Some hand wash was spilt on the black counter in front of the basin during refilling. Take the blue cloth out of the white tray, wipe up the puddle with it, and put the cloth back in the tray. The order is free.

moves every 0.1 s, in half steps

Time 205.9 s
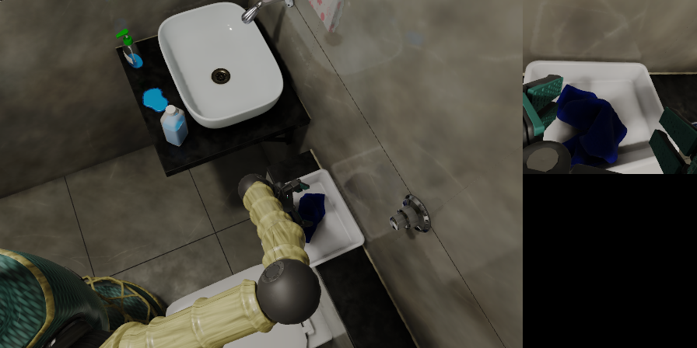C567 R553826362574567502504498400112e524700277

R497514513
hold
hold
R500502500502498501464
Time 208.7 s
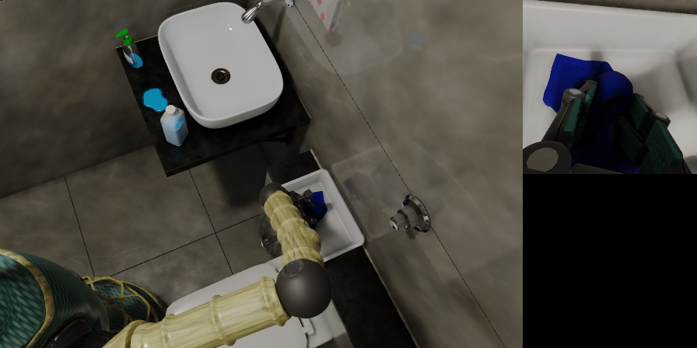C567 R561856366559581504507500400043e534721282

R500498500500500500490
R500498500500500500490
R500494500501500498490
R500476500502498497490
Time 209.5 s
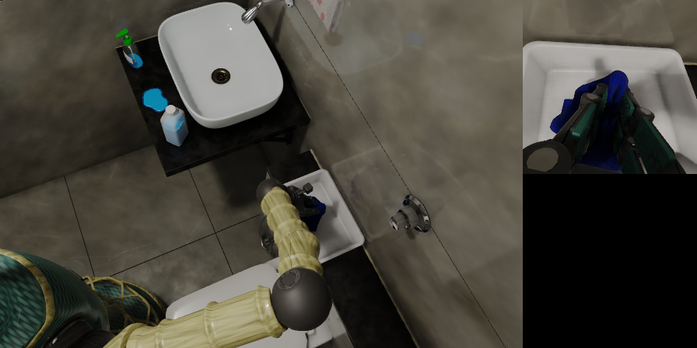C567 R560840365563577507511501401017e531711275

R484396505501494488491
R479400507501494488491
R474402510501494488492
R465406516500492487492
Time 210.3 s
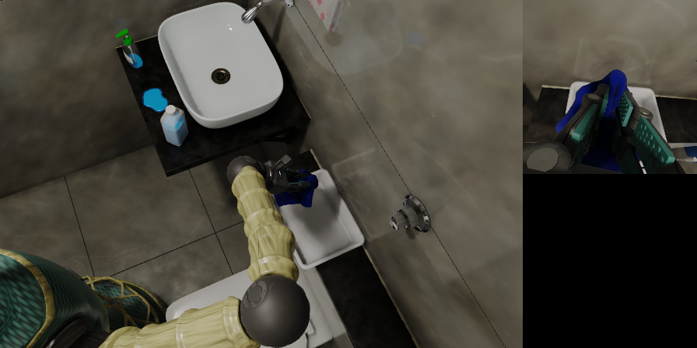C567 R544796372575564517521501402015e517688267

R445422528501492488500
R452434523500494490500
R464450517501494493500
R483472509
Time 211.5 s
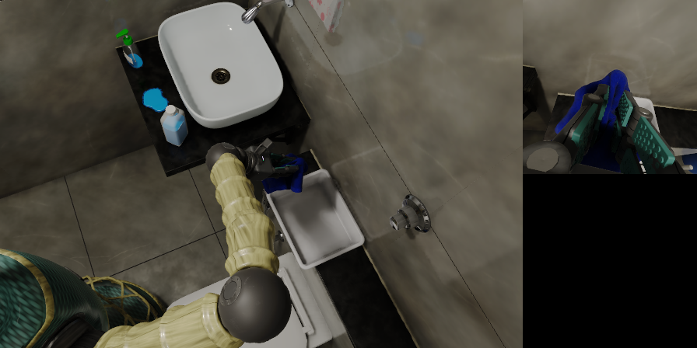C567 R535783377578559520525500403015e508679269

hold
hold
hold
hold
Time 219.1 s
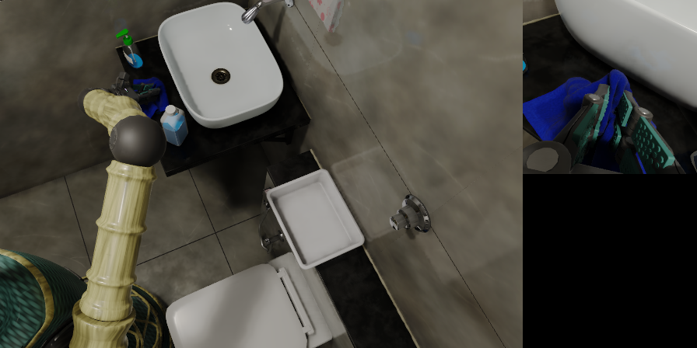C567 R423819460560557556568499427014e447709355

R497506510500496503500
R496506512500496503500
R496506512500494500500e518514503
R494506511e526522505
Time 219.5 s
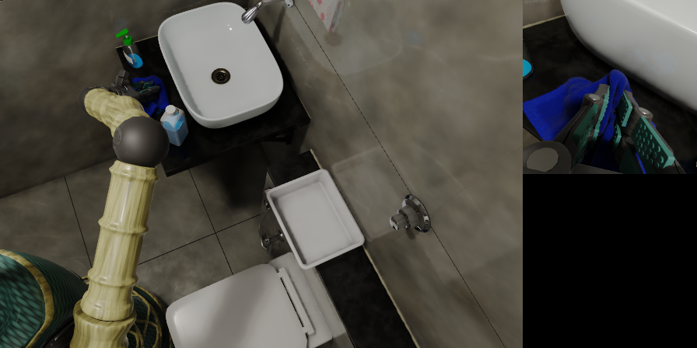C567 R423818462559558557570499429014e448710356

R497506510500496500500e526522505
R496506512502494501500
R496506512502494501500
R496506512500494500500
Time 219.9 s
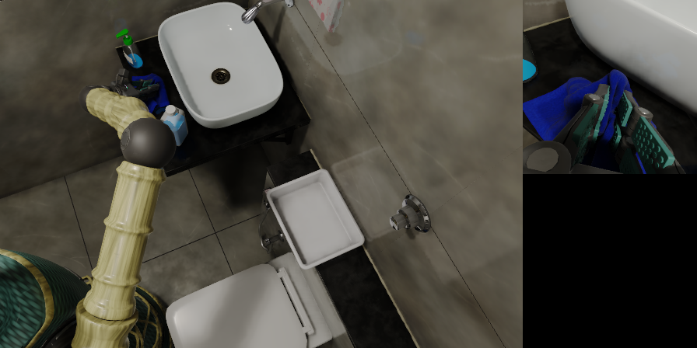C567 R422818464557557559572500430014e451713356

R495506514500494500500
R495506514500494500500
R496506512500494500500
R496506512499492502500
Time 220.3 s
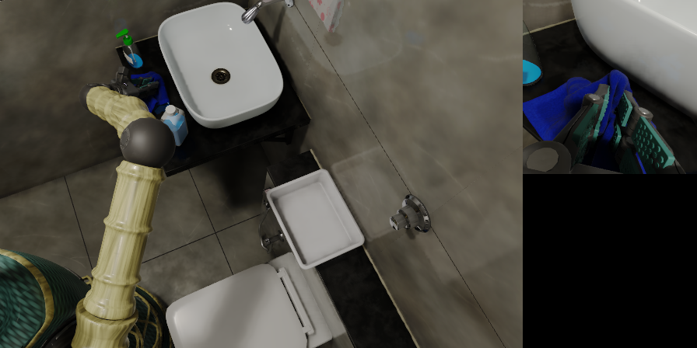C567 R421818466556557560573499432014e451714357

R495506514
R495506514502494501500
R495506514502492501500
R495506514500492500500
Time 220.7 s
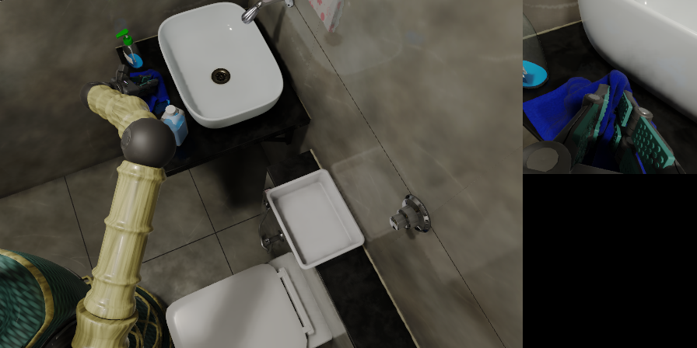C567 R421818469554557562575500434014e451715357

R495506514500492500500
R493506515500492500500
R495506514500492500500
R495506514500492500500
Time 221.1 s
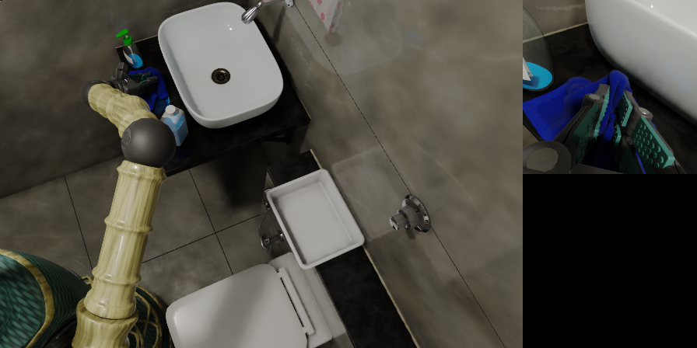C567 R420819471552557563577499437014e451715358

R495506514
R494506511500494503500
hold
R499506502500496500500
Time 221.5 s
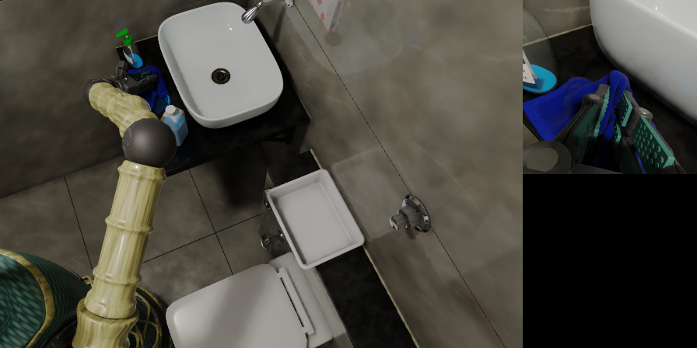C567 R420818473551557564578500438014e451716358

hold
hold
hold
hold
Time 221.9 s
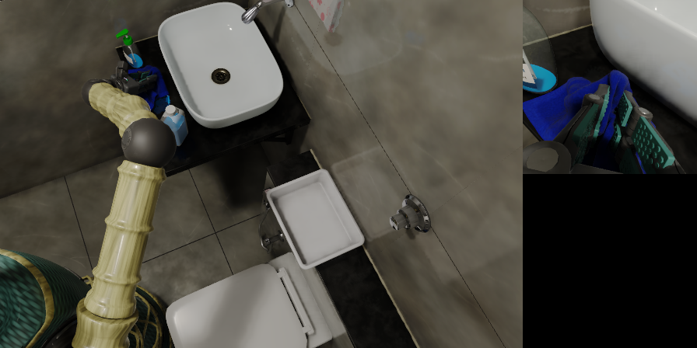C567 R420819473551557564578500438014e451716358

hold
hold
hold
R499478504
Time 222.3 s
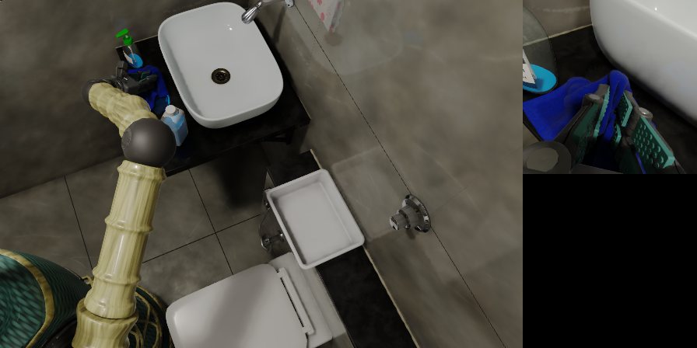C567 R420819473551557564578500438014e451716358

R500450510500494500500
R505440519500492500500
R508452526501490498500
R508498529501488498500
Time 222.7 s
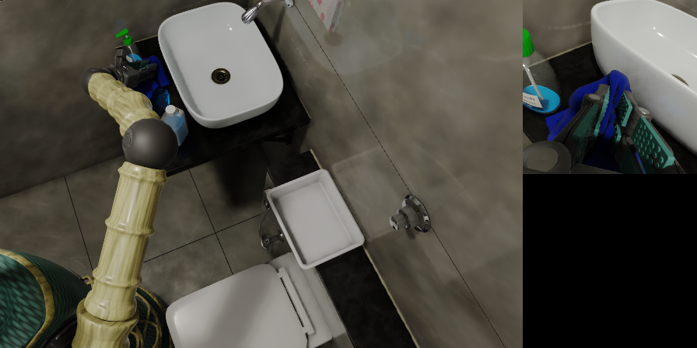C567 R421808477549557566581500441014e453712355

R508542526503488500500
R504558518503490500500
R501550508e496526515
R502528497500498500500
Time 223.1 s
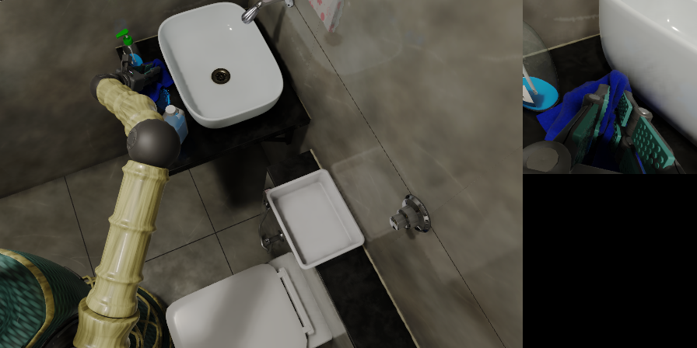C567 R422818480546555569583500444014e453719359

R503510492500500500500
R506506489
R506506489498502499500
R507506488
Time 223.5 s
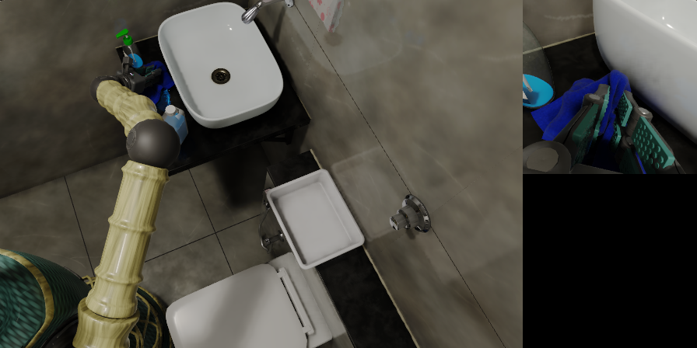C567 R423819479548555568582500442014e453718359

R506506489497502500500
R509506489499502502500
R509506489500502500500
R506504489498502499500
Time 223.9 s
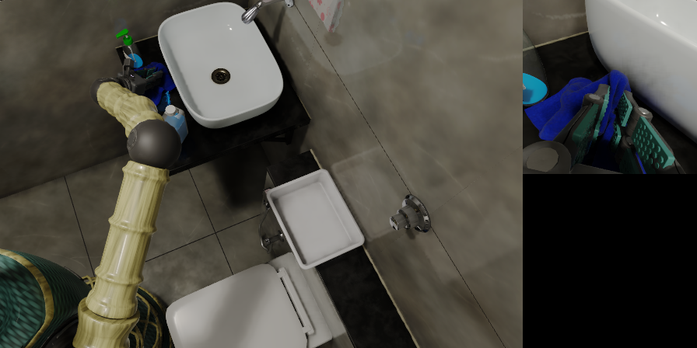C567 R424819476550555567580500440014e454717358

R506506489497504500500
R507506488
R509506489500504500500
R509506489
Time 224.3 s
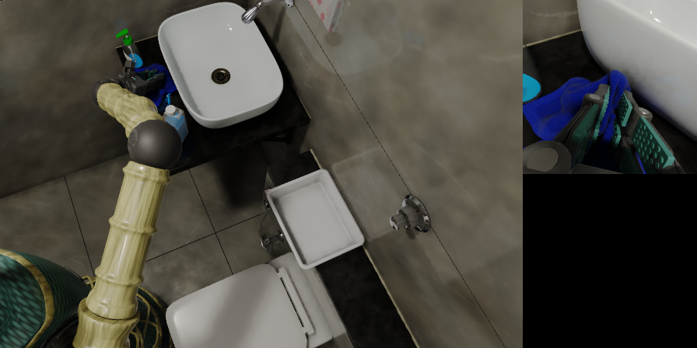C567 R426819474552555566578501438014e454717358

R507506491498504499500
R509506489497504500500
R507506488497504500500
R507506488500504500500
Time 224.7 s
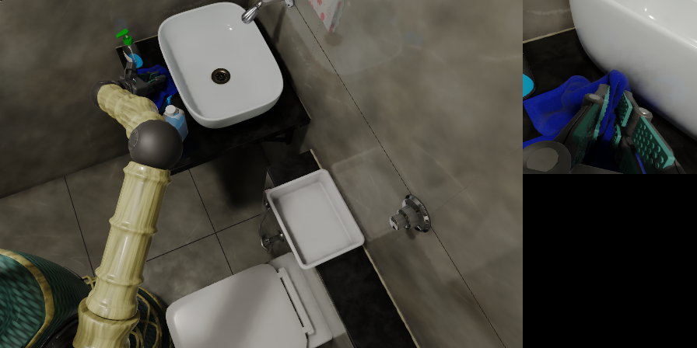C567 R427819472553555564577500436014e455716357

R506506489500506500500
R507506491
R509506489498504499500
R507506488498506499500
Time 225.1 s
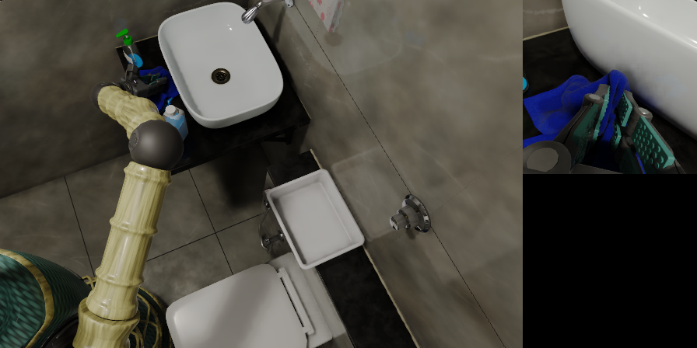C567 R428819470555555563576500434014e455715356

R507506488
R509506489499506502500
R509504489499508502500
R509504489
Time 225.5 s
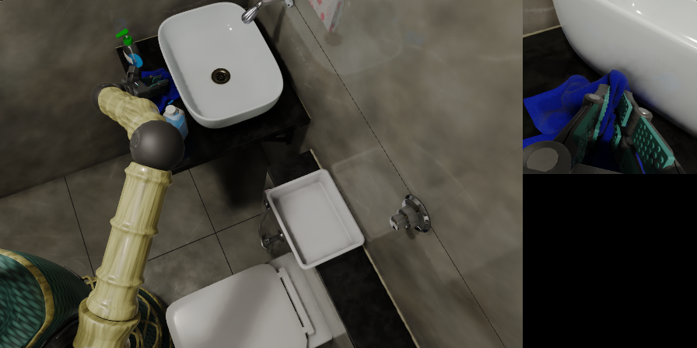C567 R430819468556555562573501432014e456715356

R507506488498506499500
R509506489498506499500
R509506489498508499500
R509504489
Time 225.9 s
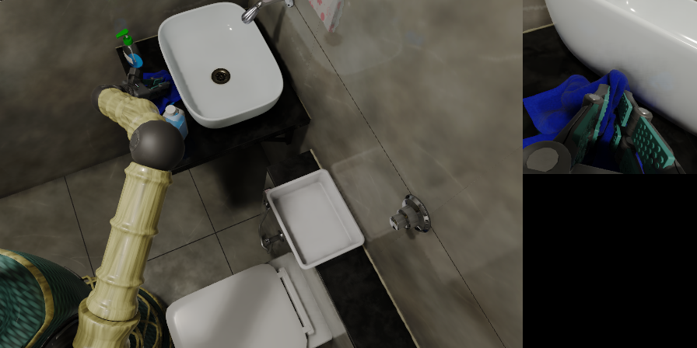C567 R431819466558555560572500430014e456714356

R509504489500506500500
R509506489500508500500
R509506489
R509504489497508500500
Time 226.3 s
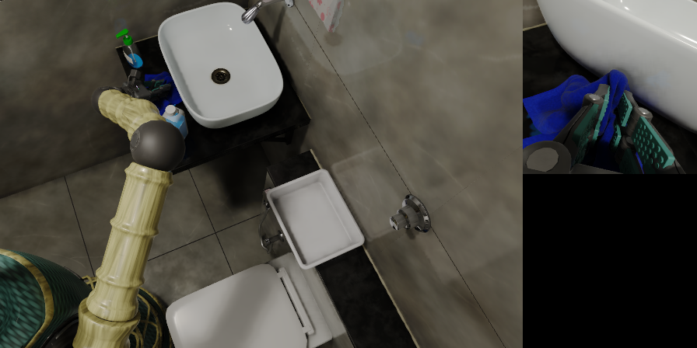C567 R432819464560554559570500428014e457713355

R510504487
R509506489500508500500
R509506489
hold
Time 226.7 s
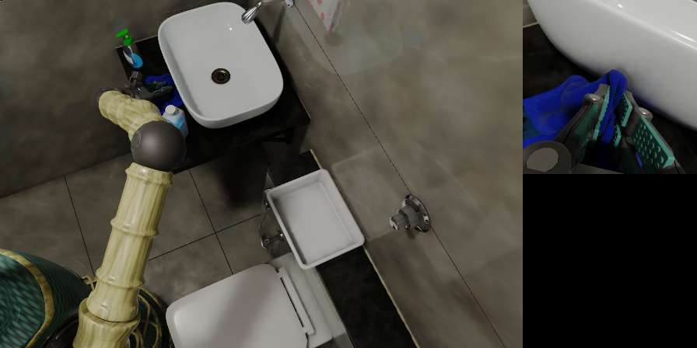C567 R433819462561554557568501427014e457713355

hold
hold
hold
hold
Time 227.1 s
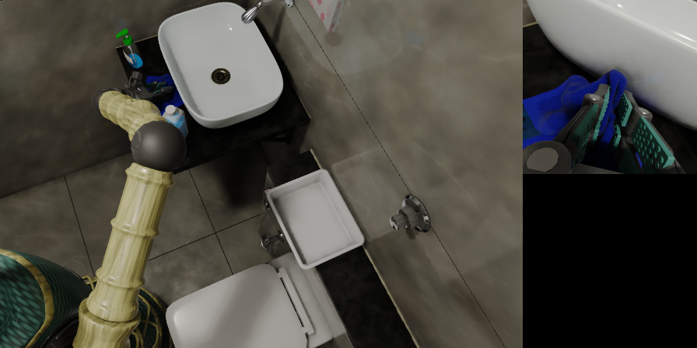C567 R434819462561554557568500427014e457713355

hold
hold
hold
hold
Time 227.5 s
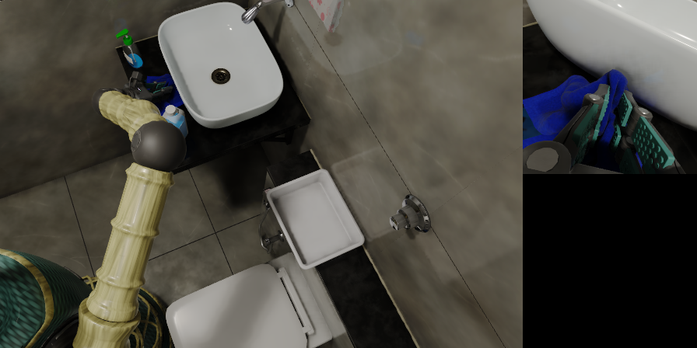C567 R434819462561554557568500427014e457713355

hold
hold
hold
hold
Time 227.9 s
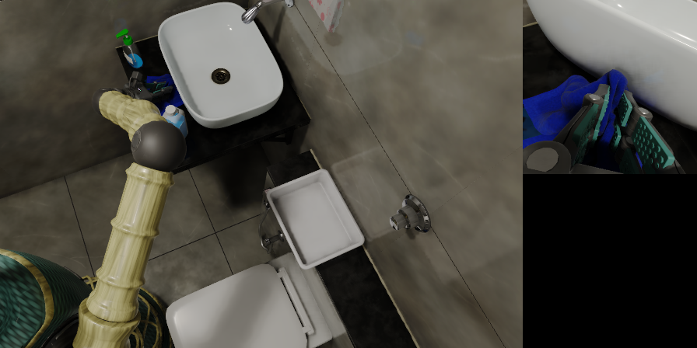C567 R434819462561554557568500427014e457713355

hold
hold
hold
hold
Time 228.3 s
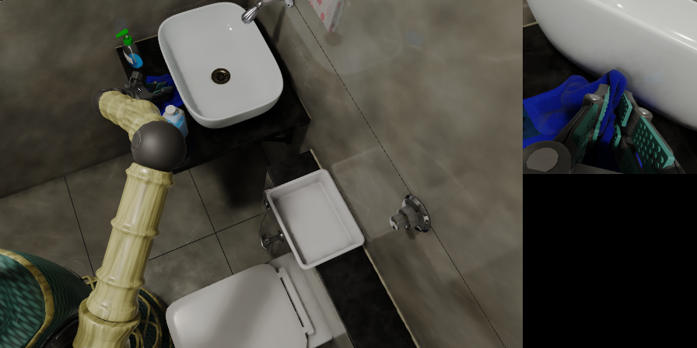C567 R434819462561554557568500427014e457713355

R503476492497508500500
R505450484497514500500
R508442471500522500500e488464483
R509454459500532500500e480472490
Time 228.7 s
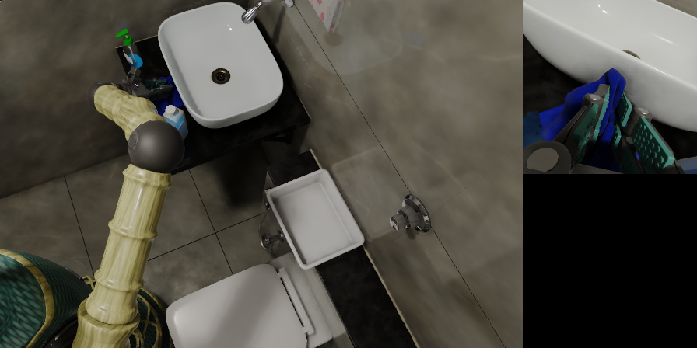C567 R435809457567555550560500420014e457707352

R510498457500536500500e478500506
R509542462500534500500
R507558475498524499500
R504550485498514499500
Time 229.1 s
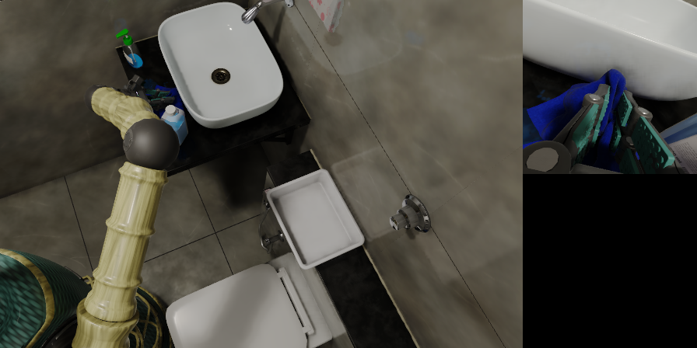C567 R437817450575555536544500410013e454710354

R499530494500504500500
R498512503500498500500
R496508505499496502500
R495508506499496502500
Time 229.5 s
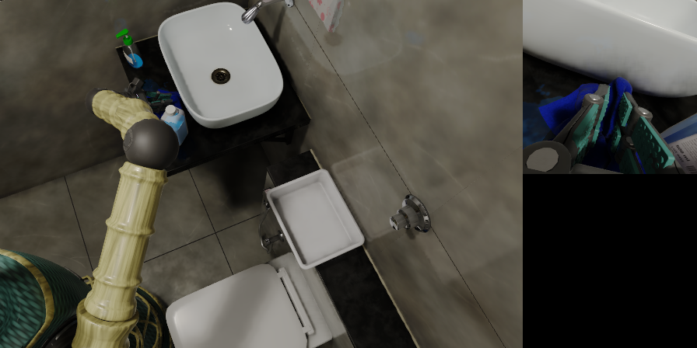C567 R436819451574555538546500411013e453712355

R497506508499496502500
R497506508502494501500
R497506508502494501500
R497506508499492502500
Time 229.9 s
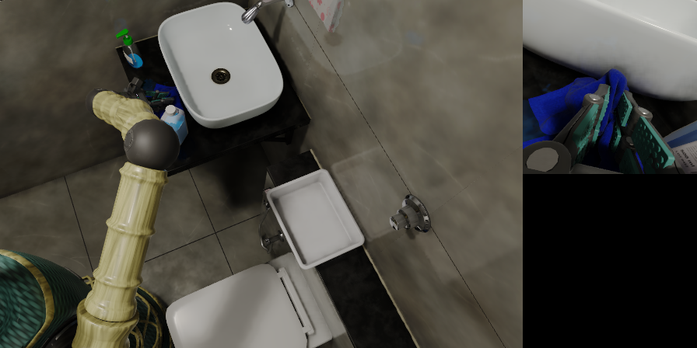C567 R436819452572555542550500413013e454712355

R495506509499492502500
R495506509502492501500
R494506511502490501500
R494506511499490502500
